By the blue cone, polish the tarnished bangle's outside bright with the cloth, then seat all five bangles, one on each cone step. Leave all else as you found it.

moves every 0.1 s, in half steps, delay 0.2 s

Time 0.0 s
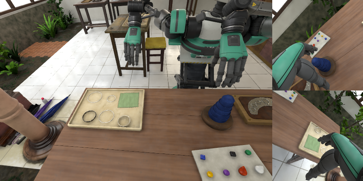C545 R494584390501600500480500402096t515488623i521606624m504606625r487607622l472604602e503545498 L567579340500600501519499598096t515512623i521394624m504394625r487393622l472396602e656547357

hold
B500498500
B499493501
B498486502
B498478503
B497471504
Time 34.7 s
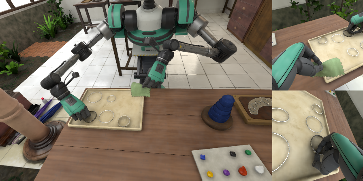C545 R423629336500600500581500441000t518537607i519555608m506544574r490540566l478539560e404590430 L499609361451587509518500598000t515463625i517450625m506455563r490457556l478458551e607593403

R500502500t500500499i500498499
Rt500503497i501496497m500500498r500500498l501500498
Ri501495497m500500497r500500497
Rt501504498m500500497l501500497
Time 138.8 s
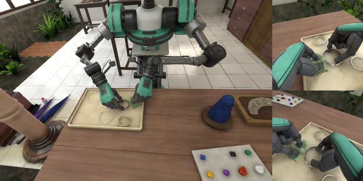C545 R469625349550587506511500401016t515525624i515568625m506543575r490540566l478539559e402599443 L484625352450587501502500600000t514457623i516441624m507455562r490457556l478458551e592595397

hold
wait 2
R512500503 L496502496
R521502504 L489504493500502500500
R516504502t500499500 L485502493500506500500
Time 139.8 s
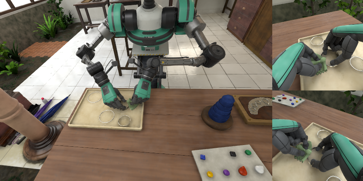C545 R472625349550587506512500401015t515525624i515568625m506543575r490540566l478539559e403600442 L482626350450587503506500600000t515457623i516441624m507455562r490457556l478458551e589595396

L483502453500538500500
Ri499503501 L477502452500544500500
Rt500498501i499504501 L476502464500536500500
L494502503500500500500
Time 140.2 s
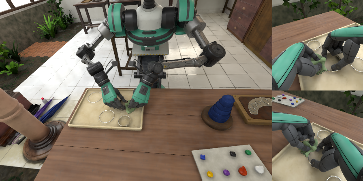C545 R472625349549587506511500401014t515525624i515566625m506543575r490540566l478539559e403600442 L479625342453587516532500595000t514457623i516441624m507455562r490457556l478458551e587591393

Ri499505501 L517502545500462500500
Ri499506501 L519502570500440500500e522526516
Ri499507500 L504500576500434502500e491530511
L483498568500434502500e452534503
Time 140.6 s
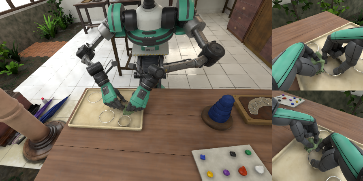C545 R472625349550587506512500401014t515525625i515566625m506543575r490540566l478539559e403600442 L480626345452587511522500598000t514456622i516440624m507455562r490457556l478458551e589593395

Ri500508501 L471498553500442502500t502493498e432530499
R502508500t500497500 L487500515500486500500e478508498
Ri499509502 L509502473500532500500e538484502
R504508500500500500500t501493501i499508501 L520504440500558500500e556468498
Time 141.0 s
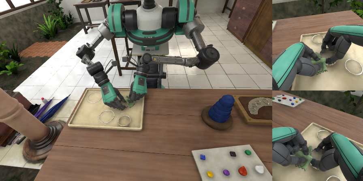C545 R472625349549587506511500401012t514528624i515566625m506543575r490540566l478539559e402600442 L478626356451587491481500598000t514457623i516441624m507455562r490457556l478458551e581597395

L509502427500564500500t502491497
R504508502t501490502 L487502427500566500500
Rt501489502i499508501 L474502438500556500500
Rt501489502 L493502487500514502500
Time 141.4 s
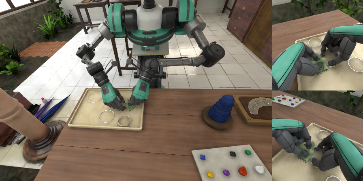C545 R472625349549587505511499401011t515530623i515568625m506543575r490540566l478539559e402600443 L480626345452587511520499598000t515458623i516442624m507455562r490457556l478458551e588590393

Rt501488502 L514502539500466502500
Rt501488501 L519502570498440500500
Rt500487501i498510501 L506500576498434500500e489532511
L483500570500434502500e452530503
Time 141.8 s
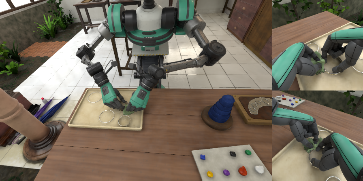C545 R472625349550587505511499401013t515527624i515567625m506543575r490540566l478539559e402600443 L480626347451587508515500599000t514456623i516440624m507455562r490457556l478458551e589592394

Rt500488502i498511502 L471498555500442502500e434526499
Rt501488502 L488500517500484502500e478508498
Rt502487502i499512502 L510502475500530500500
L520502444500554498500
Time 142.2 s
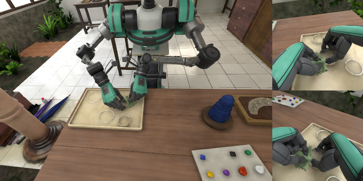C545 R472625349550587505511499401013t514527624i515567625m506543575r490540566l478539559e402600443 L477625357451587491481500598000t514457623i516441624m507455562r490457556l478458551e581596394

Rt502485502 L511502431500560500500
Rt502485502 L489502433500562500500
Rt502485501i499512500 L476502438500558500500i501507498
Rt502485501 L480502460500538502500
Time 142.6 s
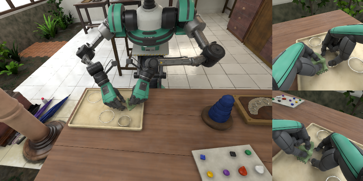C545 R472625349549587505511499401014t515527624i515567626m506543575r490540566l478539559e402600443 L480626346451587509518499598000t515458624i516442624m507455562r490457556l478458551e588590393

hold
Rt500486501i498514501
Lt503490497
Rt499487501i498515502
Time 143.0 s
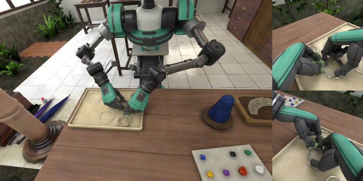C545 R472625349550587505511499401016t517524625i516566624m506543575r490540566l478539559e402600443 L477625339454587520539500592000t513458623i516442624m507455562r490457556l478458551e585588392

Rt498487501 L501502506500496500500
L511504529500476498500i501509497
Rt497487501i497516502 L520504554500454498500e528514515
L515502569500442500500e514524515
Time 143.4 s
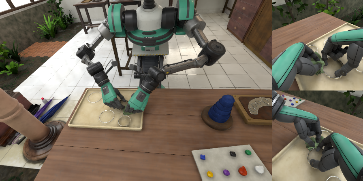C545 R472625349550587505511499401016t517524625i515567625m506543575r490540566l478539559e402600443 L478625340453587518536500593000t513457623i516441624m507455562r490457556l478458551e587589392

Ri497517501 L499502570500438502500e485530510
Ri498517501 L480502564500438502500
Rt498487501i498518501 L469500553500448502500
L485500516500486500500
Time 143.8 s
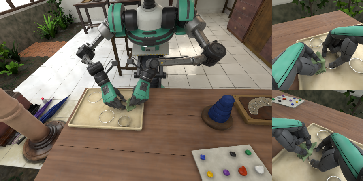C545 R472624349550587505511499401016t515524625i515567625m506543575r490540566l478539559e402600443 L481625352450587498496500600000t513456623i516440625m507455562r490457556l478458551e585594394

L508502477500528500500
Rt500486501 L519504448500552500500
L512504437500558500500t503489496e542464494
Rt501484501i499515500 L493504432500558500500
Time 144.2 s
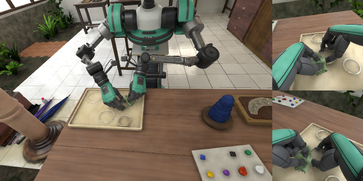C545 R471624349550587505511499401015t514527624i515570626m506543575r490540566l478539559e402600443 L479625354451587498495500600000t514459624i516443624m507455562r490457556l478458551e587594395

L482504442500550500500i501507498
L493502487500512500500
Rt501484501 L510504535500470500500
Rt501498501i500503501m500500499 L510502561500448502500
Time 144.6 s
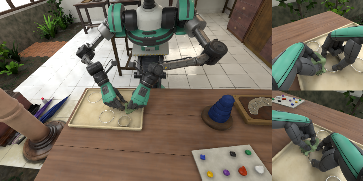C545 R471624349550587505511499401015t514526624i515569625m506543575r490540566l478539559e402600443 L479625342453587515530500595000t513458624i516442624m507455562r490457556l478458551e588588392

Rt501506499i501496499m500500497r500500498l501500499 L499502566500442502500e481528506
Rt501511498i501490498r500500497l501500497 L480500560500442502500
Rt501510498i501491498m500500497r500500497 L473500547498448500500
Rt500505499i500496500m500500497r500500497l501500497 L491500513498484500500
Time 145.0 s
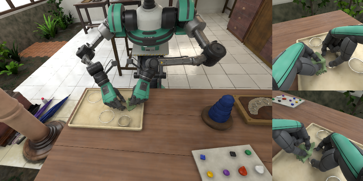C545 R472625349550587505511500401008t516530623i516564624m506543572r490540564l479539558e402600443 L479626354450587496491499600000t513457623i516441625m507455562r490457556l478458551e585593394

Rt499501500i499501501m500500497r500500497 L514500478500526500500
Rt499498501i499503501m500500497r500500497l500500498 L523502453500548500500
Rt499497501m500500497r500501498l500501499 L516502444500552498500e544466498
Rm500501499 L502502441500552498500
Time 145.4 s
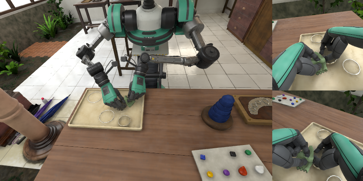C545 R472625349550587506512500401001t516535622i516560624m506543569r490540561l479539555e403600443 L479626353450587497494500600000t514457623i516441625m507455562r490457556l478458551e587593394

Rt499497501i499502501m500500501r500501501l500500501 L490502443500548500500
R498502500t499496501m500500503r500500502l500500502 L495500470500524502500
R500500500500498500500i500503501m500500503r500500502l500499502 L506500501500496502500
R500500500500482500500i500503501m500500503r500500502l500499502 L511500525500478500500
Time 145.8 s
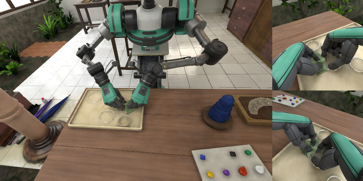C545 R472625349550587506512500401003t516534623i516561624m507543568r490541561l479540555e403600443 L479625342452587514529500596000t514457623i516441625m507455562r490457556l478458551e588587392

R500500502500462500500t499497501r500500502 L510500535500472500500
R498500500502446500500m500500502l500500502 L504500540500468500500
R500500500502434500500r500500501 L498500538500464500500e488514501
R500500500500426500500r500500501 L492500537500464500500
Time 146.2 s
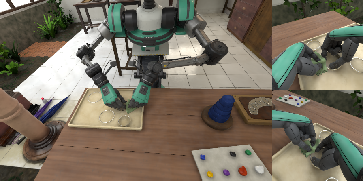C545 R472625349548587514529500404007t516532624i516564625m507543571r490540563l478539557e404600439 L481625348450587507514500599000t514457623i516441625m507455562r490457556l478458551e590591394

R500500502500422500500m500500501 L488500535500464500500
R500500502500422500500t499495500i499504500 L483500532500466500500
R500500502500428500500t499499500i499501500 L481500526500470500500
R500500502500438500500 L480500520500480500500
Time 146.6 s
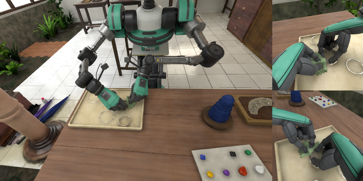C545 R471625350534587537573500432008t515531624i516564625m507543573r490540564l478539558e414598424 L479626355450586494488500599000t514457623i516441625m507455562r490457556l478458551e583594394

R500500500500450500500 L484500516500490498500
R500500498500470500500 L497498514500496498500
R499500494 L510498515
R495500490t501496500i500503500m500500501r500500502l501500501 L517498512
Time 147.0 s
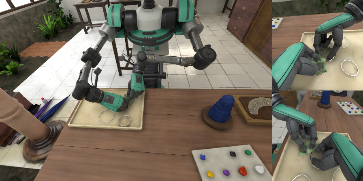C545 R471625351517587547594499467008t514530624i515564625m507543573r490540564l478539558e424593414 L476625358452587487475500597000t514457623i516441625m507455562r490457556l478458551e578596393

R495500486t501494500i500504500 L517498506500502500500e520492502
L510498503
Rt500498500
hold
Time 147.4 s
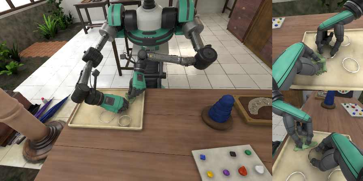C545 R470625348516587547595499469015t515526624i515567625m507543574r490540566l479539559e426591412 L479625360452587487476500597000t514457623i516441625m507455562r490457556l478458551e581595394

hold
R494498497500524502500 L508500495500506500500
R491496493500550502500 L517500490500514500500
R492498497500570502500 L520498482500522500500
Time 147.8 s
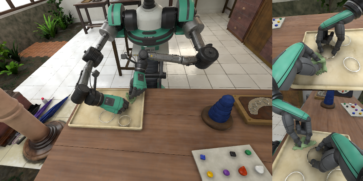C545 R470625348517587547595500467016t515525624i515568625m507543574r490540566l479539559e425592413 L479625360452587488476500597000t514457623i516441625m507455562r490457556l478458551e582595394

R492500503498582500500e419532589 L519498474500526500500
R493500507498592500500 L519500466500526500500
R495500507498598500500 L514500462500528500500
R499500506498596500500 L510500461500528500500
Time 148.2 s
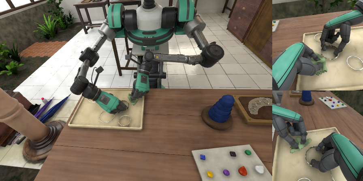C545 R469625347537587533565501424016t515525624i515568625m507543574r490540566l479539559e409598430 L483625356450587496492500600000t514457623i516441625m507455562r490457556l478458551e590593395

R501498508498590498500 L506500461500526500500
R503498506498576498500 L503500466500522500500
R504498504498562498500 L499500472500518500500
R513498505500538498500 L490502483500512500500
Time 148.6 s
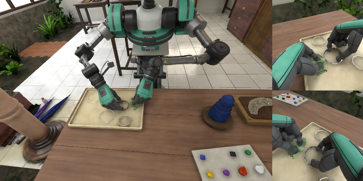C545 R469625348549587503505500400016t515525624i515568625m507543574r490540566l479539559e400598444 L485625348451587505511500599000t514457623i516441625m507455562r490457556l478458551e594589395

R519498506 L481502494500506500500e485494491
R514500503 L480502502e483496494
R504500502500496502500 L483500508500498500500e485500495
R500500502500484502500 L489502515500490500500
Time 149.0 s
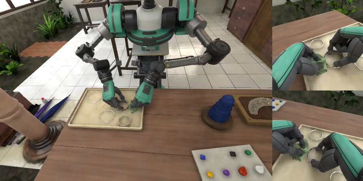C545 R472624348549587491483500401016t515525624i515568625m507543574r490540566l479539559e402600444 L483625345451587509519500598000t514457623i516441625m507455562r490457556l478458551e591588394

R500502502502470500500 L496500524500482500500
R500502500502462500500t500499501 L495500535500472500500
R500502500500464500500i500502501 L490500541500464500500
R500504500500476498500 L479500546500454502500
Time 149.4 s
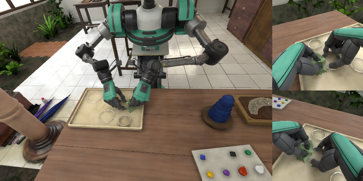C545 R472625349549587499497500400015t515526624i515567625m507543574r490540566l479539559e401598443 L481625349451587505510500600000t514457623i516441625m507455562r490457556l478458551e589590394

R502506500i500503501 L474500543500452502500e437522494
R502506502i499504501 L489500515500486500500e479502496
Rt500496501 L514500476500528498500e536482500
Ri499504501 L521502448500552498500e557472502
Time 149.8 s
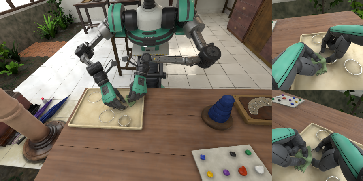C545 R471625349550587505511500401012t515528624i516567625m507543574r490540566l479539559e401598442 L477626357451587491482500598000t514457623i516441625m507455562r490457556l478458551e582594393

Rt501493501i499504500 L514502436500558500500e540470498
Ri499505500 L495502434500558500500e513468491
Rt501492501 L484502443500550500500
L495502486500512502500
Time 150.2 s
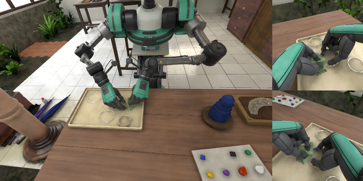C545 R472625349550587505511500401012t515528624i515567625m507543574r490540566l479539559e401598442 L481626347451587508516500599000t515457624i516441625m507455562r490457556l478458551e589588393

Rt501492501i499507501 L509502533500470502500
L510500561500448500500
Rt501492500i499508501 L499500566500442500500e478526504
Rt500491500i499509501 L482500558500440502500e447526497
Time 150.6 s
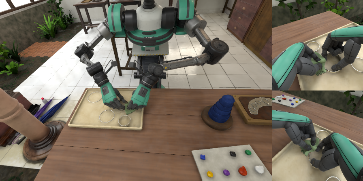C545 R472625349550587506512500401013t515527624i515566625m507543574r490540566l479539559e401598442 L481626347451587508516500599000t514457623i516441625m507455562r490457556l478458551e590589393

Rt500491501 L473500547498448502500e435524495
Ri499510501 L489500513500488500500
Rt500491502 L512500477500528500500
Rt500490502i498509502 L521502448500550500500
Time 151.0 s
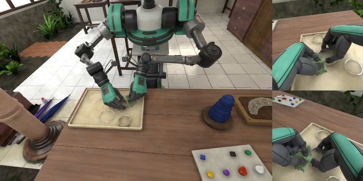C545 R471625349550587505511500401014t515527624i515567625m507543574r490540566l479539559e401598442 L478626357451587492483500599000t514457623i516441625m507455562r490457556l478458551e582593393

L514502438500556500500
Rt501489501i499509501 L495502434500558500500
Rt501488502 L484502441500550500500e490468485
Rt501488501 L494502484500512500500e497484494
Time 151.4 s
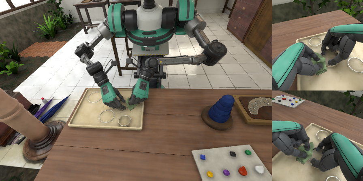C545 R472624349550587505511500401014t515527624i515568626m507543574r490540566l479539559e401598442 L481626347451587508516500599000t515457624i516442625m507455562r490457556l478458551e589588393

Ri499510501 L510502535500470500500e511510507
L510500563498448502500e505528512
Rt499489501i498512501 L499500566498442502500e479532506
L480500558500440502500e445530497
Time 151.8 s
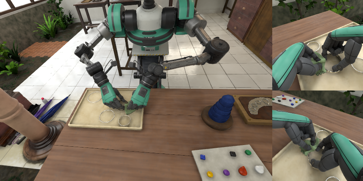C545 R471625349550587505511500401015t516525624i515567625m507543574r490540566l479539559e401598442 L481626347451587509516499599000t514457623i516441625m507455562r490457556l478458551e590588393

L471500549500444500500
Ri499512502 L475498533500464500500
Rt500488502
Ri498512502
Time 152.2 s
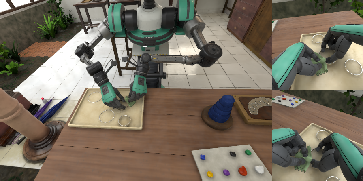C545 R472624349550587505511500401015t515525624i515568625m507543574r490540566l479539559e401598442 L477626357452587489478500598000t514457623i516441625m507455562r490457556l478458551e579593392

hold
Ri498513501 L502500496498504500500
L512500479498522500500
L524502461500542500500
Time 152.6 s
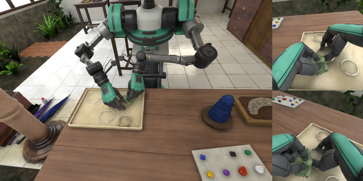C545 R471624349550587505511500401015t515526625i515568626m507543574r490540566l479539559e401598442 L477626358452587488476500597000t514457623i516441625m507455562r490457556l478458551e579593392

Rt500486501 L524502443500554500500
Rt501485501 L512502437500558500500e542466500
L493502434500558500500e511464491
Rt501485501 L484502443500550502500e491472487
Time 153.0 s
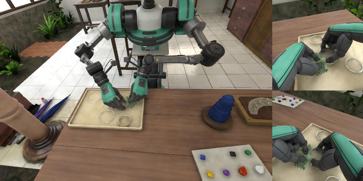C545 R471624349550587505511499401014t514527625i515569626m507543574r490540566l479539559e401598442 L480626350451587503506500600000t515458624i516442625m507455562r490457556l478458551e589588393

Ri499513500 L495502486500512502500e498492496
Rt500485500 L510502535500470500500e511514507
L508502563500446500500e503526510
Rt500486501i498514501 L497500567498440502500
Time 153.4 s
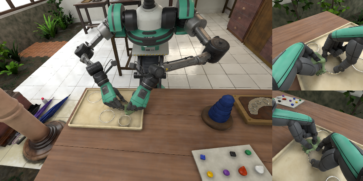C545 R471624349550587505511500401016t516525624i515568625m507543574r490540566l479539559e401598442 L480625343452587513526499597000t514457623i516441625m507455562r490457556l478458551e590585392

L480500560498442502500
Rt500487502 L473500549500450502500
L487500515500486500500
Ri498514502 L510500479500526500500e532484501
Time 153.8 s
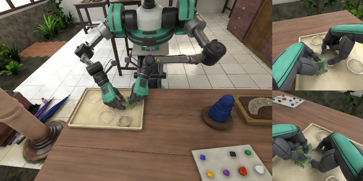C545 R471624349550587505511499401017t514523624i515568625m507543574r490540566l479539559e401598442 L479626355451587493486500599000t514457623i516441625m507455562r490457556l478458551e582592392

Rt501487501 L519500452500548500500e555470503
Rt501487501 L514502442500552500500e542470500
L498502440500554500500e516472494
L488502445500548500500e495476490
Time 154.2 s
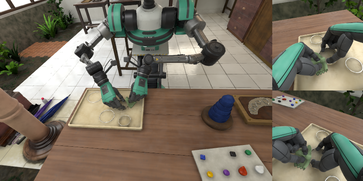C545 R471624349550587505511499401017t514524624i515569625m507543574r490540566l479539559e401597443 L481626350451587504508499600000t515458624i516442625m507455562r490457556l478458551e589587393

R504510502 L493500471498524502500e495488494
R504508502502498502500t501488501 L502500504498496502500
R504506502502482502500 L509502525500478500500
R504506502502462502500 L508502535500472500500
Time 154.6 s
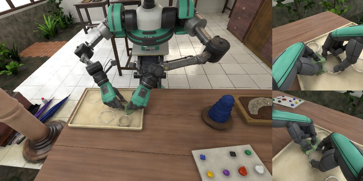C545 R471624349550587505511499401017t515524624i515569625m507543574r490540566l479539559e401598442 L480625343452587514528500596000t515457623i516441625m507455562r490457556l478458551e590584392

R502508502504446500500 L502502540500468500500
R504508502504434500500 L498500542500464500500
R504508502502424500500t498491501i499511501 L490500541500464500500
R504508504502420500500i499510501 L484500538500464500500e461514496
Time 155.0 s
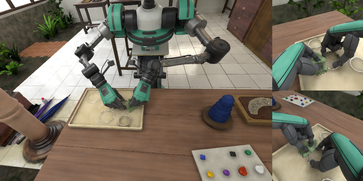C545 R471624349544587522545500411021t517521625i514571626m507543574r490540566l479539559e405597436 L481625350450587502504500600000t514457623i516441625m507455562r490457556l478458551e590588393

R504508504502422500500t497493501 L479500532500466502500e453512493
R504508504502426500500t497494501 L477500528500470502500
R504508504502436500500t497495500i500510500 L478500522500480500500
R504508504502448500500t496496500 L482498516500488500500
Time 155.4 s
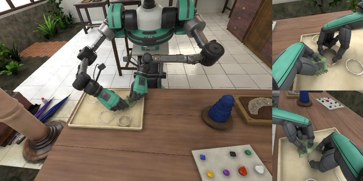C545 R470624350529587540581500441021t517521625i514570626m507543574r490540566l479539559e416595421 L479626356451587491483500598000t514457623i516441625m507455562r490457556l478458551e582591392

R502508502502470502500t496497500i500509500 L493498515
R500508496t496499500 L505498514
R497508492500498502500t497499500i499507501 L515498511
R497508488t497499500 L517496506
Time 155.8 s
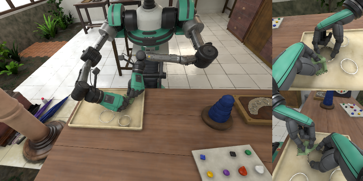C545 R470624350516587547595500468022t515521625i515572625m507543574r490540566l479539559e424591413 L477625360452587488475500597000t514457623i516441625m507455562r490457556l478458551e579592392

Rt498500500i499505501 L512498501
Ri499503500
Rt499500500i499502500 L500500500
Ri499501500
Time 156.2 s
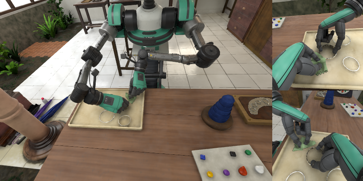C545 R470624348516587547595500468021t514523625i515573626m507543574r490540566l479539559e425590412 L479625361452587488475500597000t514457623i516441625m507455562r490457556l478458551e581592392

R500504500i499500500 L500500500500502500500
R500496498t500499500 L506500495500506500500
R498490498i499499500 L511500493500510500500
R498486498500510500500t501500500i500497500 L515498488500512500500
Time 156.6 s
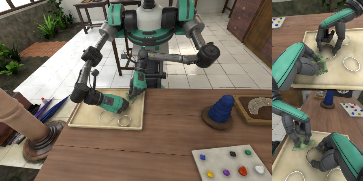C545 R470624348516587547595500468019t514524625i515573626m507543574r490540566l479539559e425590412 L479625361452587488476500597000t514457623i516441625m507455562r490457556l478458551e582592392

R498486500500522500500t501501500i501496500 L515500484500514500500
R496492502500536500500t501502500 L514500480500518500500
R496498502500550500500e445522552 L514500476500520500500e532482503
R494502503500564500500 L513500475500520500500
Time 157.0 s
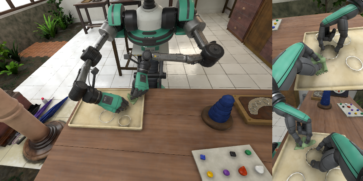C545 R470621348520587545591500459018t514524625i515570626m507543574r490540566l479539559e420592416 L482625358451587493485500599000t514457623i516441625m507455562r490457556l478458551e588591393

R494500505500576500500 L511500473500520500500
R495500507498588500500 L507500473500520500500
R497500506498592500500 L505498471500520500500
R499504506498590500500 L503500474500520500500
